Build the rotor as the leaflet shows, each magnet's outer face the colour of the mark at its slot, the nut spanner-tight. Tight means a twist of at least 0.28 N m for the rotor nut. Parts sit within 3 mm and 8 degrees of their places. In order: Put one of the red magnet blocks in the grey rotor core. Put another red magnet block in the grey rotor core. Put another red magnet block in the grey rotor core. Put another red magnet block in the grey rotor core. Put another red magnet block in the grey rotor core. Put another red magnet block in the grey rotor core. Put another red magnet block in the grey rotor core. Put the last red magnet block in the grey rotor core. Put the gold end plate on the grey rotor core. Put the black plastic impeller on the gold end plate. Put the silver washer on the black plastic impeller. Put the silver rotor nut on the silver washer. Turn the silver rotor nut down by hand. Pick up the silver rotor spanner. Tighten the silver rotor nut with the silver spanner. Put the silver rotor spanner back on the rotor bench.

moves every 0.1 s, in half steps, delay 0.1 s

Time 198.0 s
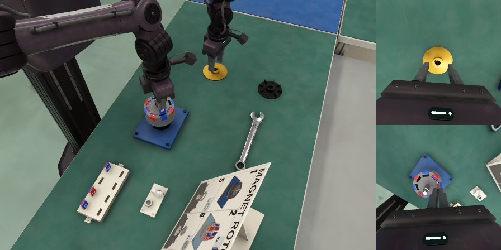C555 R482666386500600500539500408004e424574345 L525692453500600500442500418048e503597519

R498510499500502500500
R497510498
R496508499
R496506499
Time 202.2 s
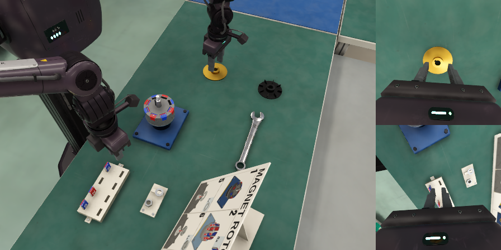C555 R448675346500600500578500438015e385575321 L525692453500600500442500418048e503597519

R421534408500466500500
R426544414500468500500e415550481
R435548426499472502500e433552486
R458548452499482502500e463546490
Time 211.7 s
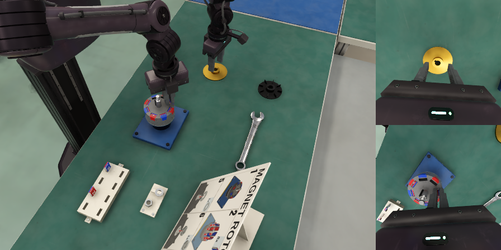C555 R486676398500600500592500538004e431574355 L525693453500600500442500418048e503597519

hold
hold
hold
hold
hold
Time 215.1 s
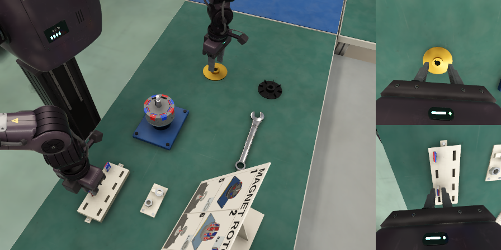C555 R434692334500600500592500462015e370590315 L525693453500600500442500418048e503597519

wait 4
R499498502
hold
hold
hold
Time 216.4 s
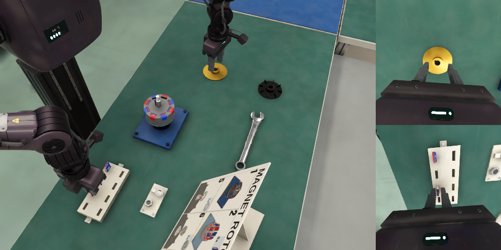C555 R434692334500600500592500462005e371590315 L525692453500600500442500418048e503597519

R497498500
hold
hold
R497482500
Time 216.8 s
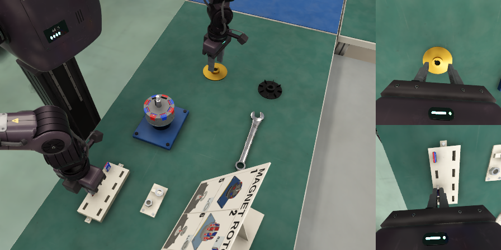C555 R434692334500600500592500462004e370590315 L525692453500600500442500418048e503597519

R497464500
R497448500
R501434506500502500500
R512422524500508500500
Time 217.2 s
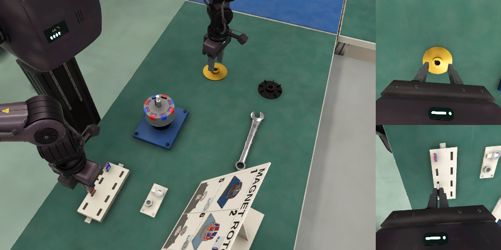C555 R434681335500600500592500461004e367587316 L525692453500600500442500418048e503597519

R526414549500516500500e532452513
R542420575500524500500e560432523
R553432590500528500500e579432530
R558446601502532501500e591434541
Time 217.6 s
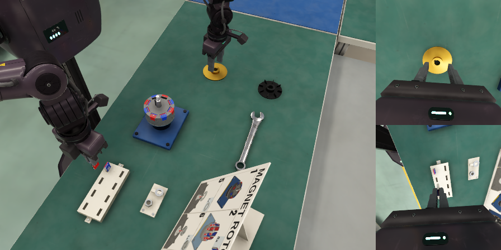C555 R443664349500600499585499447004e378574321 L525692453500600500442500418048e503597519

R561458606502534501500e596448545
R563466607500536500500e599468547
R562474609501536498500e600482550
R562484609501536498500e601492556
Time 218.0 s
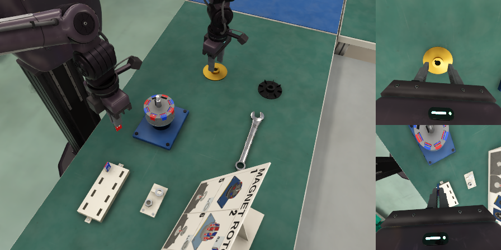C555 R458657373499600499567500426004e400565332 L525692453500600500442500418048e503597519

R562492609501538498500e600502563
R562508609501536498500e598512569
R558522601501534498500e592520571
R542536572501526498500
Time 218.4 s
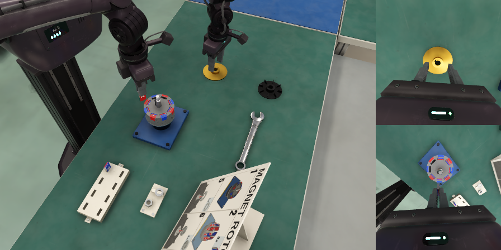C555 R472658397499600500545500411004e421567347 L525692453500600500442500418048e503597519

R524544542501514498500
R508536516501506498500
R499520502
R497508498
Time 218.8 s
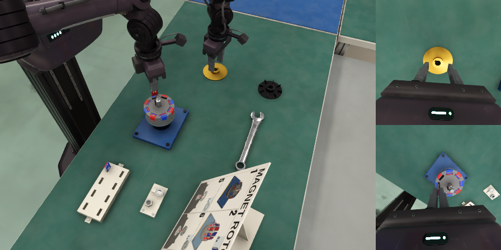C555 R475666402499600500539500408004e427572351 L525692453500600500442500418048e504597519

hold
hold
hold
hold
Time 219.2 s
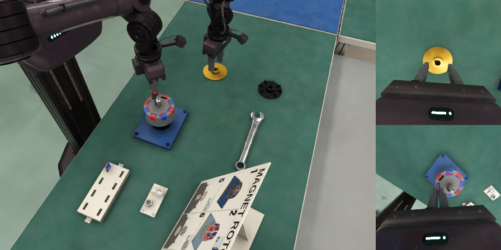C555 R475666402500600500539500408004e428572351 L525693453500600500442500418048e504597519

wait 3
R496498499
R494498498
hold
hold
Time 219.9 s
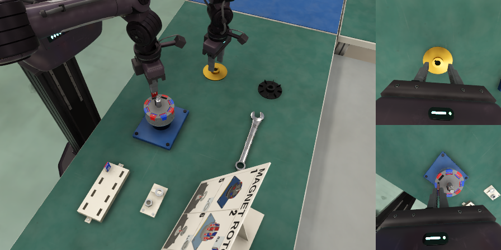C555 R475666402500600500539500408004e427572350 L525692453500600500442500418048e504597519

hold
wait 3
R498504499
R498510499
R497512500
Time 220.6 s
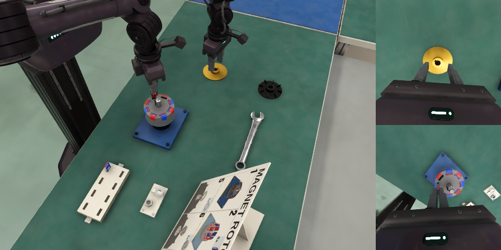C555 R475667402499600500539500408004e428573350 L525692453500600500442500418048e504597519

R497510500
hold
R497500500
hold
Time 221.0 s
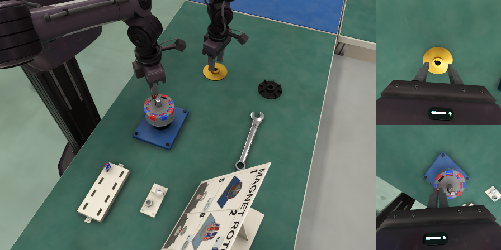C555 R475669402500600500539500408004e428573350 L525692453500600500442500418048e504597519

hold
R498508499
R498518499
R496524499
R496526499
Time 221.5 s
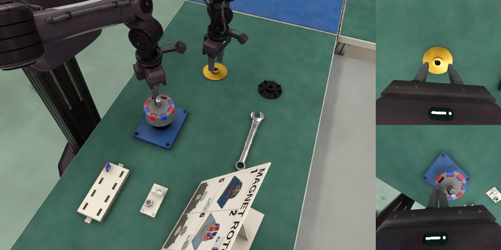C555 R475672402499600500539500408004e429575350 L525692453500600500442500418048e504597519

R497520500
R497510500
hold
hold
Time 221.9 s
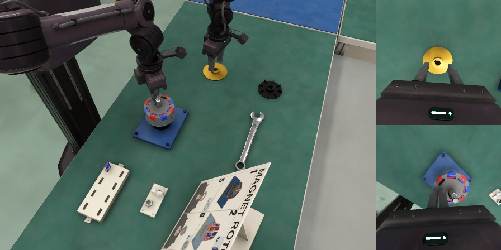C555 R475676402500600500539500408004e430577350 L525692453500600500442500418048e504597519

hold
R498500499498502499511
hold
R497500500500500500500
R496498499
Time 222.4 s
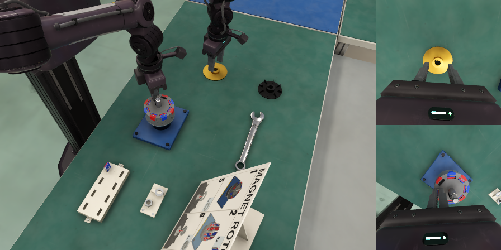C555 R475676402500600499538500408014e430577351 L525692453500600500442500418048e504597519

hold
hold
hold
hold
R497482500
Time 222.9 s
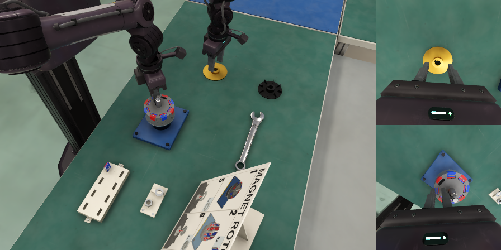C555 R475676402500600500538500408015e430577350 L525692453500600500442500418048e504597519

R497460498
R491426491500496500500
R486400482500492500500e457440494
R471392464500484500500e431420492
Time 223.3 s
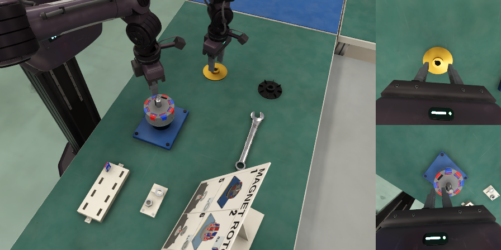C555 R474661400500600500541500409015e424568349 L525693453500600500442500418048e504597519

R458398445500474500500e416426479
R443426422500464500500e409454459
R433464402500458500500e404480445
R429504394500454503500e409502441
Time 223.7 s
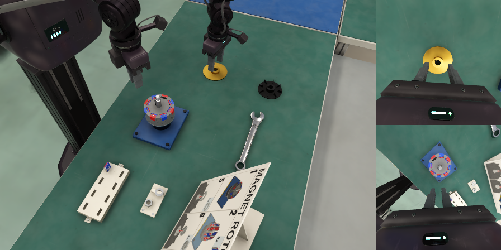C555 R463645384501600500563499422015e403557340 L525693453500600500442500418048e504597519

R431534398500454503500e419516444
R435562409499458502500
R441578418498462499500
R449594431500468500500
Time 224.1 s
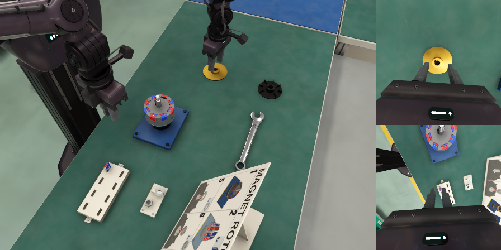C555 R449657363500600500584500446015e387563328 L525692453500600500442500418048e503597519

R456606441500474500500
R468614455500480500500
R477614471498486499500e514570471
R486594485498492499500e517576473
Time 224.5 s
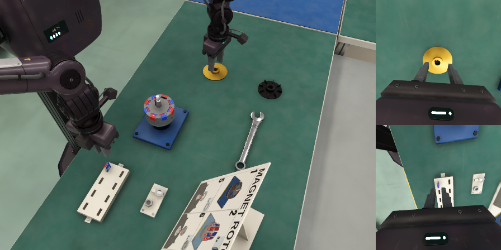C555 R442682353500600500592500461015e385577321 L525692453500600500442500418048e503597519

R494566495e516560482
R498538499e515534493
R499518502
hold
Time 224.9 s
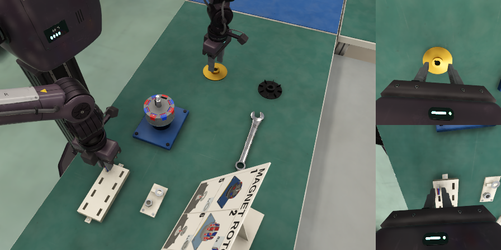C555 R442692353500600500592500462015e387585318 L525693453500600500442500418048e503597519

R497500500
hold
hold
R498498499500500500485
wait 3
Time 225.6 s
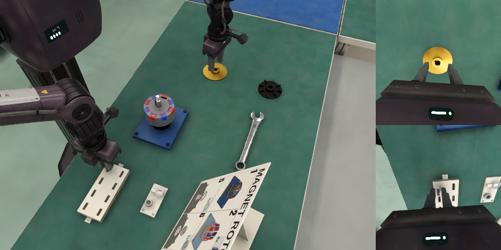C555 R442692353500600500592500462015e387585318 L525692453500600500442500418048e503597519

hold
hold
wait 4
R499500502
hold
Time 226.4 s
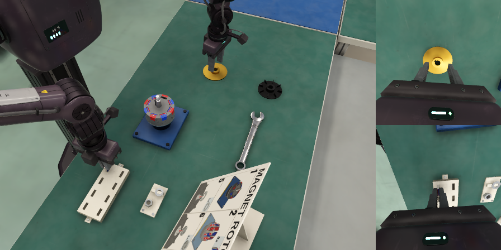C555 R442692353500600500592500462004e387585318 L525692453500600500442500418048e503597519

hold
hold
R497484500
R497468500
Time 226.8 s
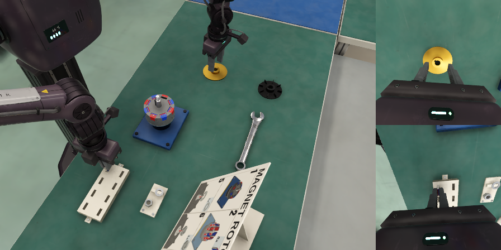C555 R442691353500600500592500462004e387585318 L525693453500600500442500418048e503597519

R497450500
R500438503500504500500
R511426518500516500500
R526416536499530502500
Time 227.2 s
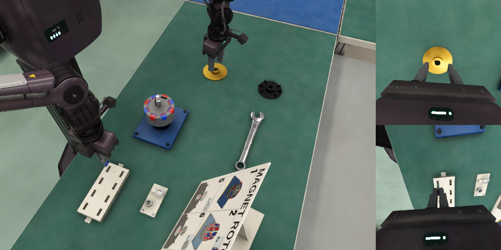C555 R443678354501600500590499457004e384579319 L525692453500600500442500418048e503597519

R542414555499548502500
R554418569502562501500e560444543
R560426578500568500500e568438557
R562432582500574500500e569446562
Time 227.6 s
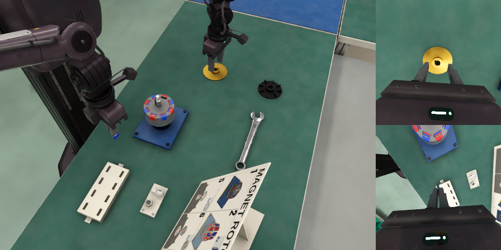C555 R455660368500600499564500423004e396568329 L525693453500600500442500418048e503597519

R564444586501578498500e571458566
R567454588501582498500e576472570
R570470590501584498500e578482576
R572492592501584498500e582500577
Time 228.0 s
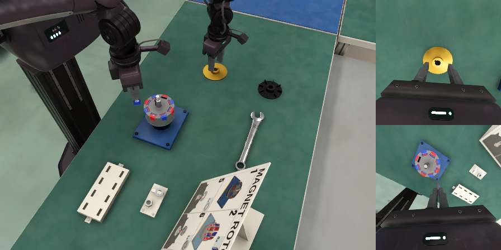C555 R470650388500600500507500400004e412560344 L525692453500600500442500418048e503597519

R561528579500574500500e583528563
R546560563500560500500e575548547
R526568536500536497500e551546525
R509558511500514497500
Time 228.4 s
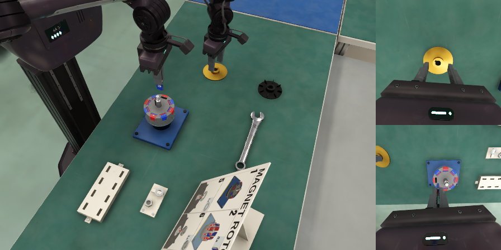C555 R481660402499600499464499407004e428568355 L525693453500600500442500418048e503597519

R500538500501504498500
R496522499
R496508499
hold
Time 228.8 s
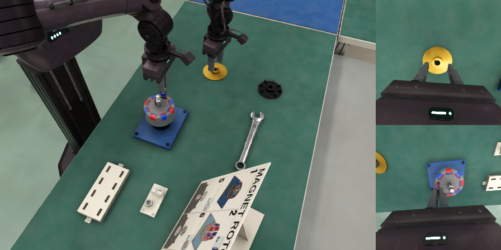C555 R482666402499600500462500407004e430571355 L525692453500600500442500418048e503597519

hold
hold
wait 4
R497498498
hold
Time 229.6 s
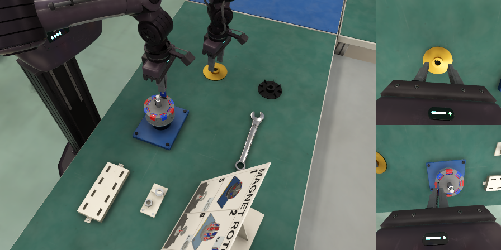C555 R482666402499600500462500407004e429571355 L525692453500600500442500418048e503597519

hold
hold
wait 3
R497506500
R497510500
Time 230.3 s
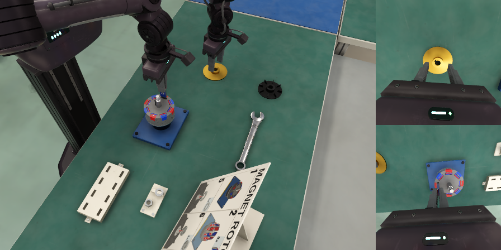C555 R482666402499600500462500407004e430571355 L525692453500600500442500418048e503597519

R497512500501502498500
R497510500
hold
hold
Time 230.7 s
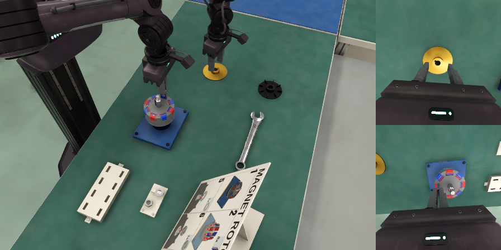C555 R482669402500600500461500408004e430573354 L525692453500600500442500418048e503597519

hold
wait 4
R497508500
R497518500
R497526500
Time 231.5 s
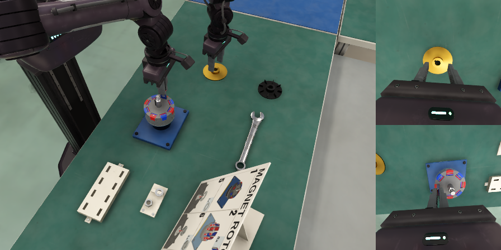C555 R482670402500600500461500408004e431574354 L525692453500600500442500418048e503597519

R497526500
R497518500
R497510500
R497504500
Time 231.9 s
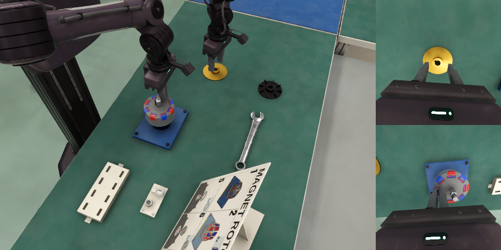C555 R482675402500600500461500408004e432576354 L525693453500600500442500418048e503597519

hold
hold
R497498500500500500511
hold
hold
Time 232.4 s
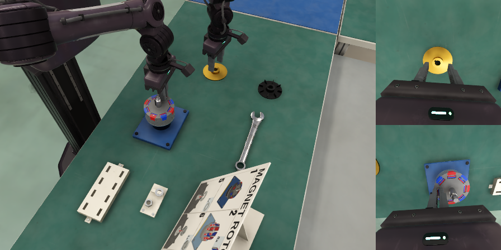C555 R482676402500600500461500408004e432576354 L525692453500600500442500418048e503597519

hold
hold
hold
R496484499 L497508500500488500500
R496462499 L498518503500478500500
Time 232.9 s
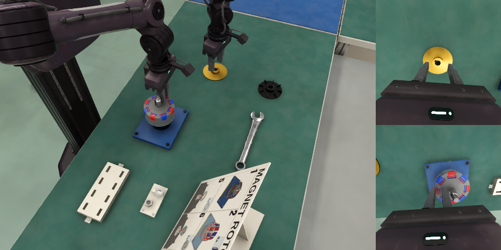C555 R482675402500600500461500408015e432576354 L525693453500600500443500418048e504597519

R496430495 L498522503500478500500
R493402490 L496520502500484500500
R484386478e453432500 L497518500500492500500e504514495
R476384465e438420504 L498514499
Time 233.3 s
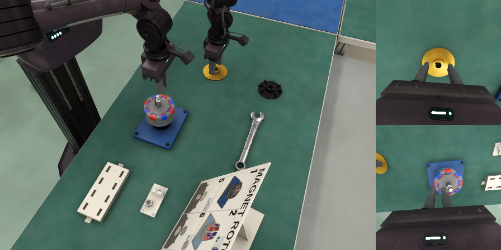C555 R481658401500600500461500408015e424565353 L525698454500600500456500410048e504599518

R464394447e426426493 L496508499
R454412427e416438483
R444440410e415460468
R438470398e417486455
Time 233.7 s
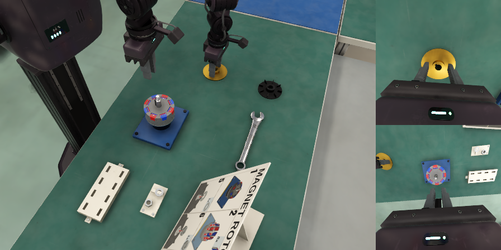C555 R473637388500600500461500408015e405551348 L525700454500600500456500410048e504600518

R435498391
R435520391
R438536398
R440548402
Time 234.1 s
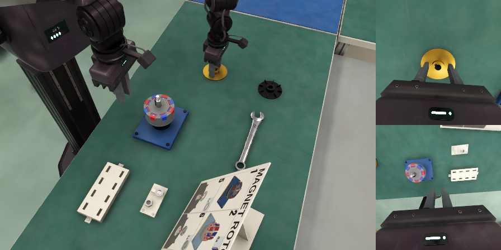C555 R460638364500600501461501408015e387555336 L525700454500600500456500410048e504600518

R440558405e445532460
R443568409e449538461
R446574414e456550458
R452576423
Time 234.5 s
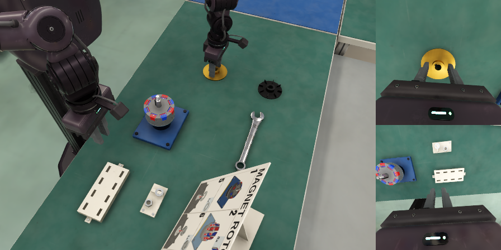C555 R447652344500600501462501408015e375564326 L525700454500600500456500410048e504600518

R465564443
R477546466 L499498502
R488528486
R495514496
